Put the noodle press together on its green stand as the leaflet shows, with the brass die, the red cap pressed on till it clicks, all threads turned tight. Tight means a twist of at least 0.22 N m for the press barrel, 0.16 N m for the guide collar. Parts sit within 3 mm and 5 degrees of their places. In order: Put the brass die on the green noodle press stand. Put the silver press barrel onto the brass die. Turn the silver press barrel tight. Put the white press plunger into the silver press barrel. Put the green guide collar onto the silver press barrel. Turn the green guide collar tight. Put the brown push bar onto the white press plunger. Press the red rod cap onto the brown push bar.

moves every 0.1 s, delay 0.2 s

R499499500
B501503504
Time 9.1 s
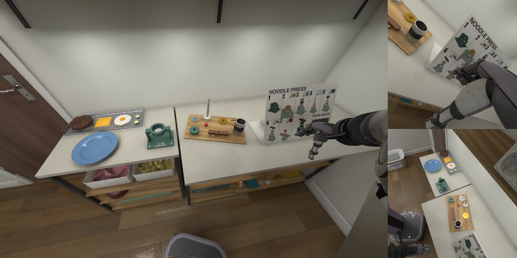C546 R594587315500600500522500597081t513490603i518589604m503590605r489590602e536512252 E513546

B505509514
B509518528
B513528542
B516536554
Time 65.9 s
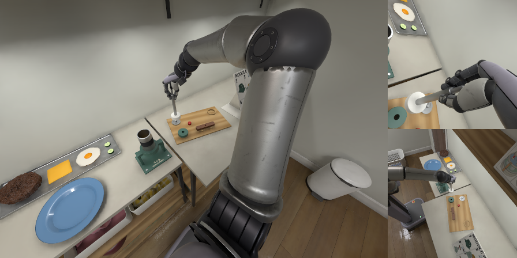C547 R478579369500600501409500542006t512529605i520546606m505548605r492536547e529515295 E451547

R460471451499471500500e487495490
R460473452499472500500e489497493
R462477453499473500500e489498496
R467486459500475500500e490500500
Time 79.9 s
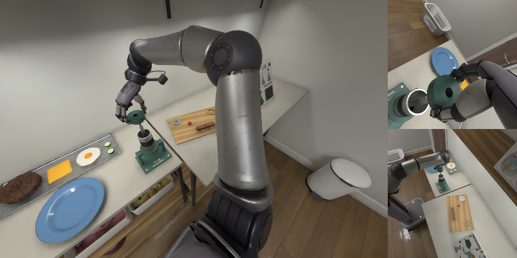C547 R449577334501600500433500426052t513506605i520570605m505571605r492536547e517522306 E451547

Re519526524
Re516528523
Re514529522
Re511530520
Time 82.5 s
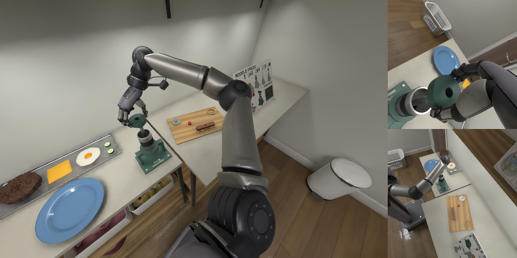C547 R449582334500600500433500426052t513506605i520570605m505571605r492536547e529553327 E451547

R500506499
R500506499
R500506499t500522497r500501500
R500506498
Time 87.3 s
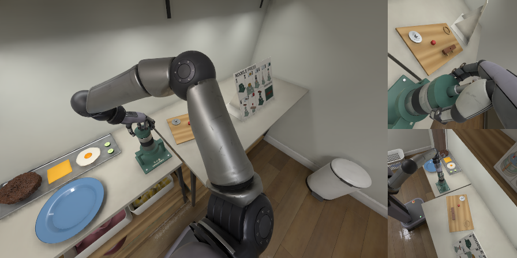C547 R449597335500600500583500555057t512504604i520573605m505574605r492536547e500530309 E451547

Ri500504500m500503500r500498505
Rr500499505
Rr500499504
hold
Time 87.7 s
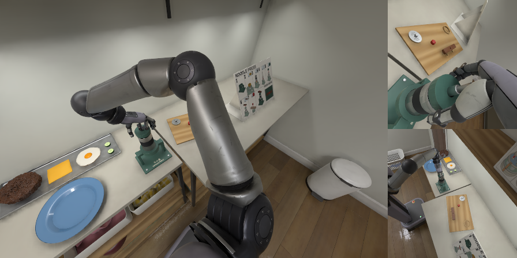C547 R449597335500600500584500555069t512498604i519580605m505580605r492535551e500530309 E451547

R501499499
hold
hold
hold
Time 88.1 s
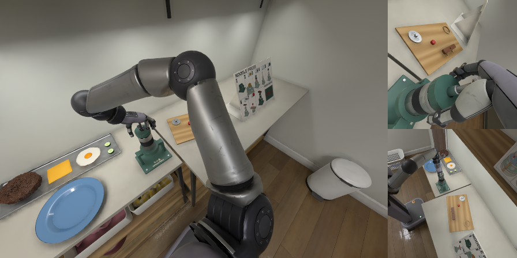C547 R449597335500600500584500555069t512498604i520580605m505580605r492534555e500530309 E451547

R500499498500480500500
R500499498500460500500
R500499498500444500500
R500498498500437500500e548494508
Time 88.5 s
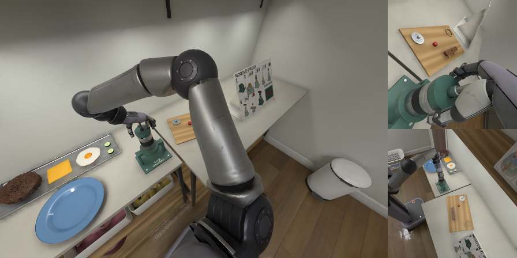C547 R450597335500600500577500564069t512498604i520580605m505580605r492534555e501529309 E451547

R500499498500433500500
R500499498500432500500e561511517
R500499498501432500500
R500499498501432500500e562531520
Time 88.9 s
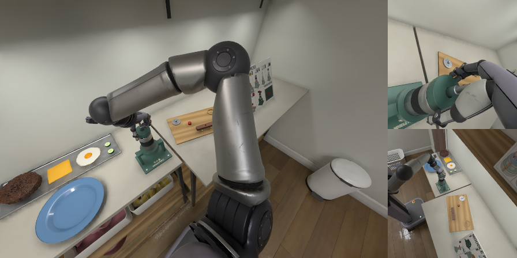C547 R449596335500600499525501597069t512498604i520580605m505580605r492534555e515527311 E451547

R499499498500431500500
R499499499500432500500
R499499499500434501500
R499499500501436501500e526546516
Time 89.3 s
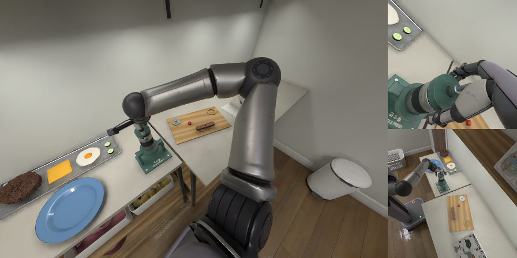C547 R449597335501600499440501580069t512498604i520580605m505580605r492534555e535535317 E451547

R500499500501437501500
R500500501501437501500
R500500500500436501500
R499499499500435501500
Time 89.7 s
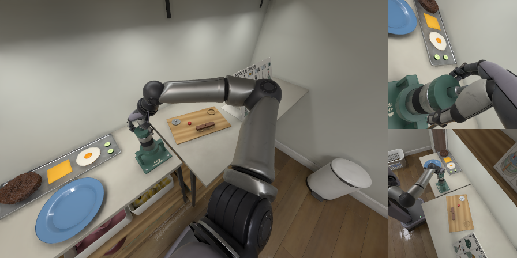C547 R449597334501600499404501526069t512498604i520580605m505580605r492534555e545549322 E451547

R499499499500438501500
R499498498499445502500t500501500m500499500
R499499498499460502500t500510500i500491500m500491500
Rt500512500i500489500m500488500
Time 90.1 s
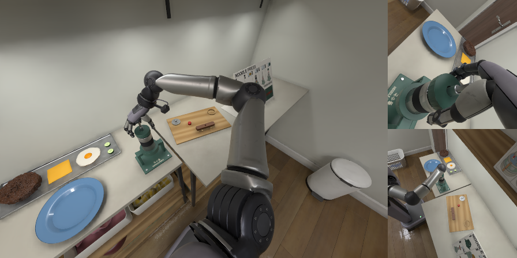C547 R449597335501600500411501455069t512498604i520580605m505580605r492534555e539554326 E451547

Rt500511500i500489500
Rt500507500i500499500m500497499
R500499499501511499500t501519499i500494500m500493499r500500498
R500499499501528499500t502530495i499488499m500488497e522502497
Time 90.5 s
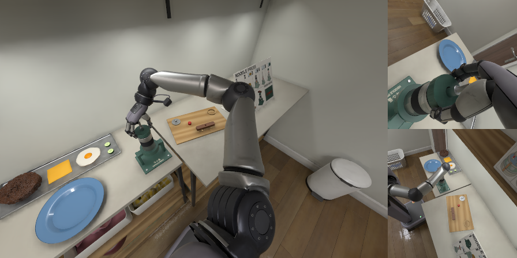C547 R449597335499600499431499427054t513505604i520572606m505572606r492534555e532554327 E451547

R500499499501546500500t502530495i499487499m500487497r500500497
R500499498500558500500t503531493i499484498m499484496
R500499498500563501500r500500498
R499499498500563501500r500500498
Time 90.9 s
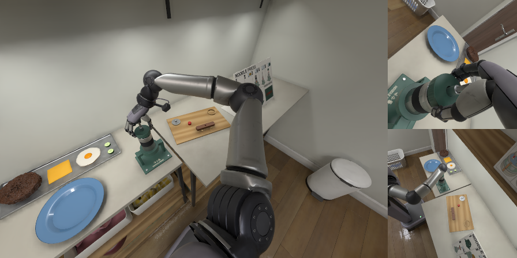C547 R449597335501600501411501455052t512508605i520572605m506572605r492534553e537554326 E451547

R499499498500562501500t503527495i498486499m500485498r500500498
R499499498500563501500t502525496i498487499m500487498r500500498
R499499499501564501500t502522497i499489500m500489499r500500498
R499499499501566501500t502519498i499490500m500490499r500501498
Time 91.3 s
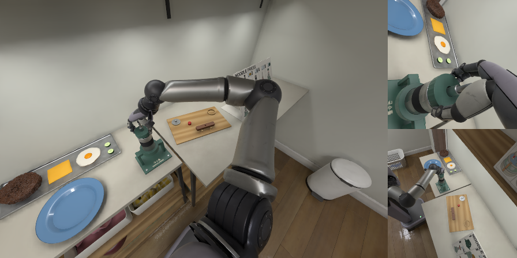C547 R449597335501600500401501517051t512508605i520572605m505572605r492534550e545550322 E451547

R499499499501569500500t503518498i499491500e455455480
R499499500501571500500
R499499500501571500500t503521497i499489499m500488498r500501499
R499499499501571500500t503527495i499486499m500486497e434476479
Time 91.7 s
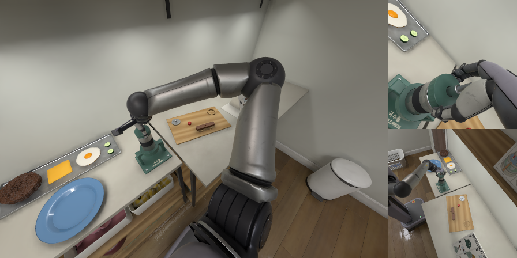C547 R449597334500600499440501580052t512508605i520572606m505572605r492534548e537535316 E451547

R499499499501571499500t502530494i499486499m500486497
R499499499501569499500r499501499
R499499499501565499500t502529494
R499499499501556499500t503529495i499487499
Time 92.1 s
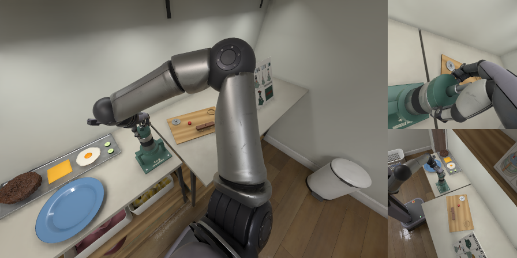C547 R449597335499600499527501596052t512507605i520571606m505571605r492535547e517525310 E451547

R499499499500546499500t502522497i499491499m500490498
R500499499500530499500t501507500i500497500m500497500
R500499498500516499500t501499500i500501500m500501500
Rt501498500i500502500m500502500
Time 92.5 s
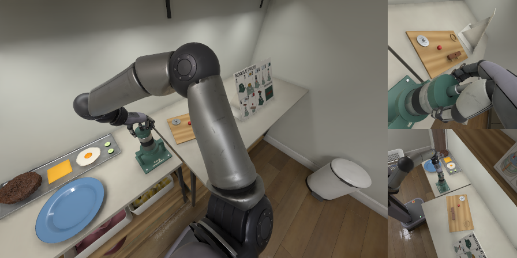C547 R449597335500600500579500562052t511507604i519571605m505571605r491536546e501526305 E451547

Rt501497500i500503500m500503500
R499499498499501500500t501497500i500504500m500504500
Rt501493500i500507500m500507500r501499504
Rt501495500i500505500
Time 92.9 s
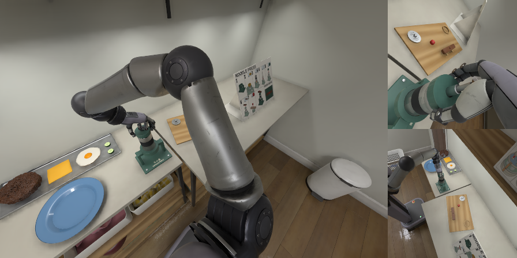C547 R450597335500600500584500555058t511503604i520574606m505574605r491536546e498527305 E451547

R500499499500500500500t501497500r500499504
R500499499500489500500r500499505e508498503
R500499499500471500500
R500499499500452500500r500499504e534491505
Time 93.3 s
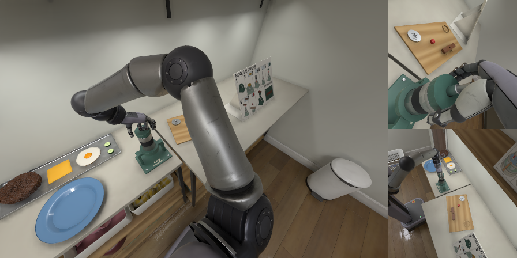C547 R449597335500600500584500555069t512498604i520579606m505580605r492535551e498527305 E451547

R501499499500440500500
R501499498500435500500e554496512
R500499498500433500500t500501500
R499499498500432501500
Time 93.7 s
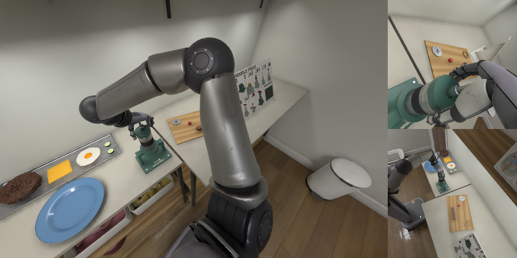C547 R450597335500600499544500590069t513498604i520579606m505580605r492534555e507525306 E451547

R499499498500432501500e564523521
R500499498500432501500
R500499498501432500500
R500500499501432500500e548549522
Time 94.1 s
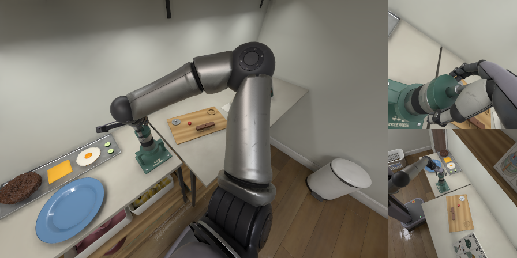C547 R449597335500600499467501594068t513499604i520579606m505580605r491534555e527527312 E451547

R499499499501434501500
R500500500500436501500
R500499501501438501500
R500499500501438501500
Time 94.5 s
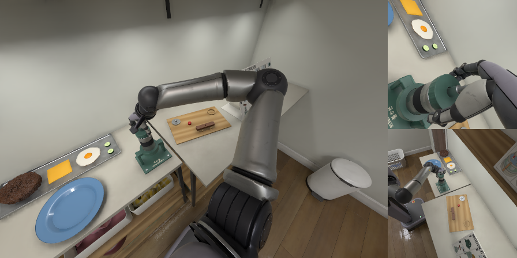C547 R449597334501600499410501544068t513499604i520579606m505580605r491534555e543542319 E451547

R499499500500436501500e482522515
R499499499500436501500
R499499499499441501500
R499499498499451502500t500505500i500496500m500495500
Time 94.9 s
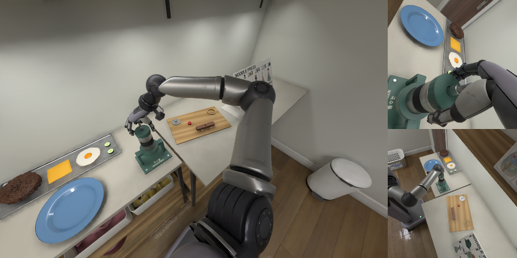C547 R449597335501600500404501473068t513499604i520579606m505580605r491534555e543552324 E451547

R499499498500469501500t500512500i500489500m500488500
Ri500489500
Rt500505500i500499500m500498500
R500499499500503500500t500514499i500496500m500496499r500500498
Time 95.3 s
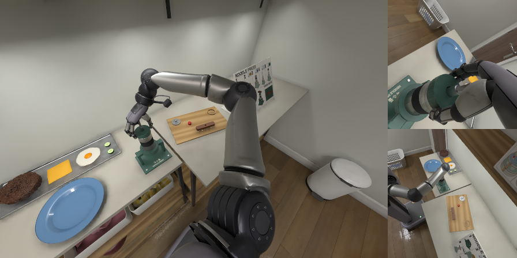C547 R449597335500600500429500429055t513506605i520573606m505573605r491534555e533554327 E451547

R500499499500520500500t501525497i499490500m500490498
R500499499500538500500t502530495i499486499m500486497r500500497
R500499498501553500500t502528495
R499500498501561500500t502530493i498483498m500483497r500500498e534495489
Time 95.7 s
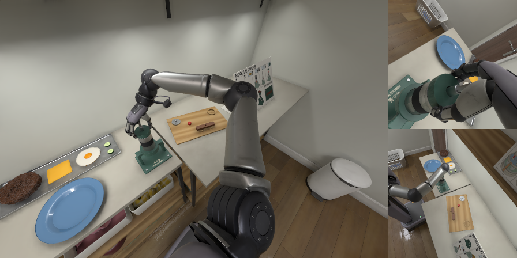C547 R449597335500600500423500437052t513508605i520573606m505573605r492534554e533553327 E451547

R499499498500563501500r500500498e526485486
R499499499500562502500t502529494m500484497r500500498
R499499499500562502500t502528494i498485498m501485497r500500498
R499499499500561501500t502526496i498487499m501487498r500500498
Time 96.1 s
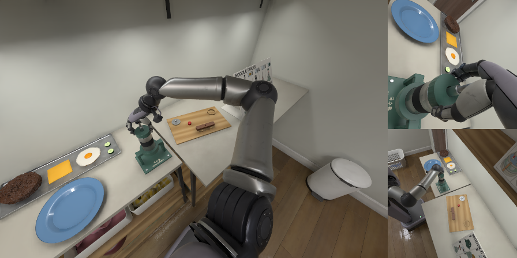C547 R449597335501600501400501500051t512508605i520572605m504572605r492534551e544551323 E451547

R499499499500563501500t502523496i499489499m501488498r500501498e474453478
R499499499500566501500t503521497i499490499m500490498r500501498
R499499499501569501500t503519498
R499499500501571500500t503518498i498490500m500490499r500501499e439463475
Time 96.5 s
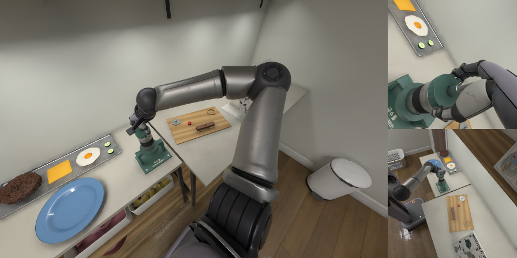C547 R449597334501600499425501566052t512508605i521572605m505572605r492534549e542537317 E451547

R499499500501571500500r500501499
R499499499501571500500t501520498r500501499e435485480
R499499499501570500500t502525496i498489499m500489498
R499500499501567500500t502531494i498486498m500487497
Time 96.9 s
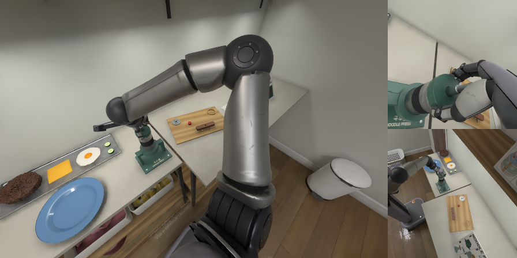C547 R449597335500600499486501599052t513507605i520572605m505572605r491535547e523524309 E451547

R499500499501561500500t502532493m500486497
R500499498500552500500
R500499498500539500500t502518498i499492500m501492499
R500499499500524500500t500501500i500499500m500499500
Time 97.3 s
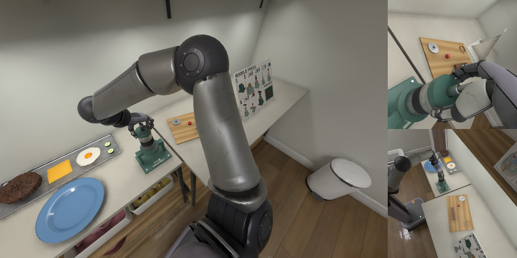C547 R450597335500600500566500575051t512507605i520571605m504571605r491536547e504523303 E451547

Rt500498500i500501500m500501500
Rt500497500i500502500m500502500
Rt501496500i500503500m500503500
Rt501493500i500507500m500507500r500499502
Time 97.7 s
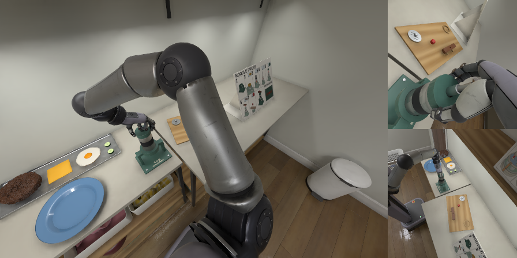C547 R449597335500600500584500554055t512505604i520573605m504573605r491536547e497525302 E451547

Rt500495500m501506500r500499504
Rt500497500r500498506
R500499499500498500500r500499505
R500499499500483500500r500499504e511496502
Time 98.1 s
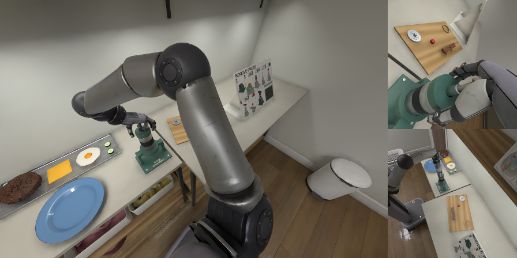C547 R449597335500600500584500554067t513499604i520579605m504579605r492535549e497525302 E451547

R500499499500463500500r500500503
R500499499500446500500e537488504
R500499498500437500500
R500499498500434500500e555496512
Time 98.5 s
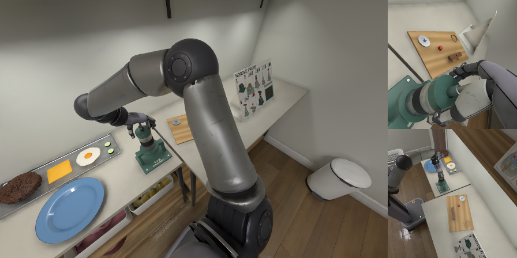C547 R450597335500600500569500573069t513498604i520580605m505580605r492534555e500524302 E451547

R500499498500433500500
R500499498500432500500e564514521
R500499498500432500500
R499500498500432500500
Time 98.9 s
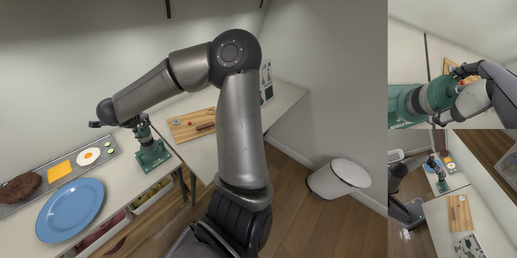C547 R449597335500600499509501600069t513498604i520580605m505580605r492534555e516522305 E451547

R499500498501432501500e556544527
R499499498501433501500e549561533
R499499499501435501500e537569533
R501500502501438501500
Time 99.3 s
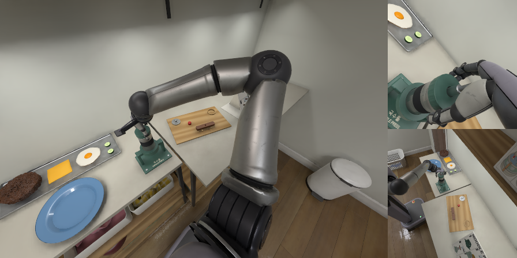C547 R449597334501600499428501569069t513498604i520580605m505580605r492534555e537531313 E451547

R501500502500438500500
R500499501500437501500
R499499499500435501500
R499499499500438502500
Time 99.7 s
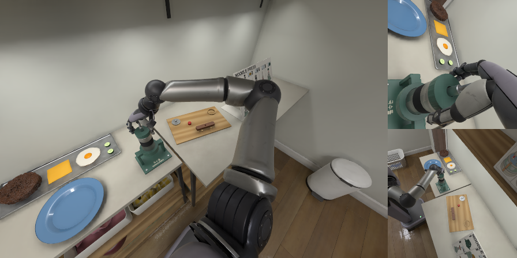C547 R449598334501600500401501513069t513498604i520580605m505580605r492534555e545550322 E451547

R499499498500445502500e467506510
R499498498500458501500t500508500i500492500m500492500
R499499498t500512500i500488500m500488500
Rt500512500i500488500m500488500
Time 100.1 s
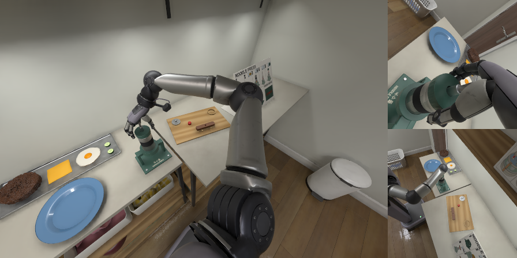C547 R449597335500600500420500440069t513499605i520580605m505580605r492534555e537554326 E451547

R500499499500497500500t500506500m500488500
Rt500510500i499496500m500496499r500500499
Rt501522498i499491500m500491498r500500497
Rt502532494i499486498m500487496
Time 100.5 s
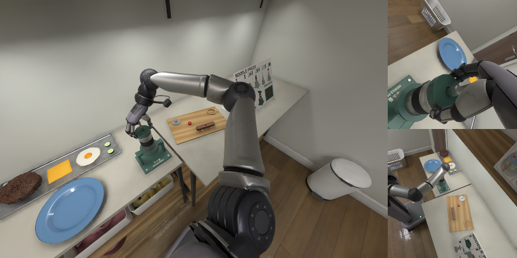C547 R449597335500600500430500429054t513505605i520571605m505571606r492534555e532554327 E451547

hold
R500499498500503500500t502531494i499483498m500484496r500500498
R500499498500517500500r500500498
R500499498500533500500r500500498
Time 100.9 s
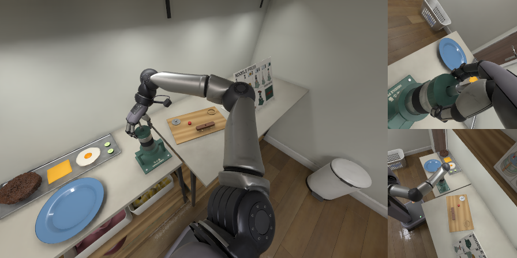C547 R449597335500600500430500429052t513507605i520572605m505571605r492534552e532554327 E451547

R501499499500548500500e534499492
R500500499500557500500i498484498r500500498
R500500499500561501500e528493489
R500499498501561501500
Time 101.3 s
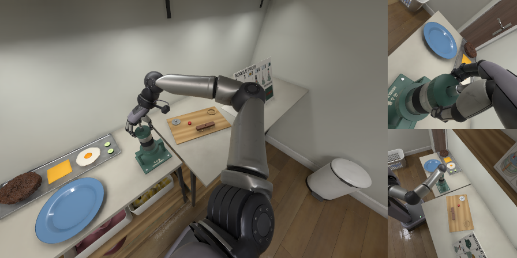C547 R449597335501600500408501461051t512507605i521571605m505571605r492534550e539553326 E451547

R500499498501561501500r500501498
R500499498500561501500e495469487
R500499499500562501500
R500499499501563501500
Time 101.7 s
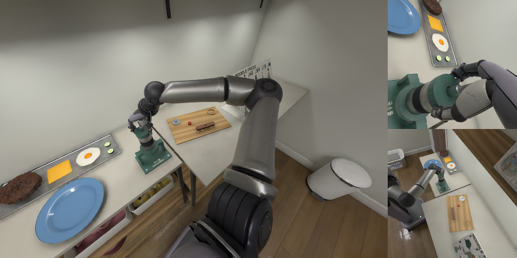C547 R449598335501600500405501530051t512507605i521571605m505571605r492535548e545549322 E451547

R499499499502562500500t505531493r500501499e458460484
R499499499502560500500
R499499499501553500500
R499499499501545500500
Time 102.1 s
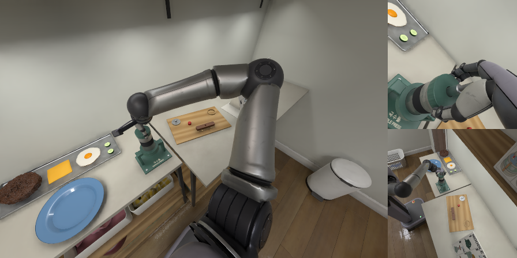C547 R449598335500600499448501585051t512507605i521571605m505571605r492535547e537536317 E451547

R499499499501536500500
R499499499501529500500e472492493
R500499499501525499500
R500499499500524499500
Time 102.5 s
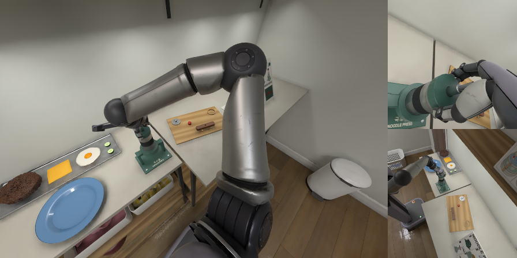C547 R449598335499600500496500600051t511507604i521571605m506571605r492536546e523528312 E451547

R500499499500523499500t508531494i497484498
R500499499500523500500
R500499499500519500500
R500499498500515500500
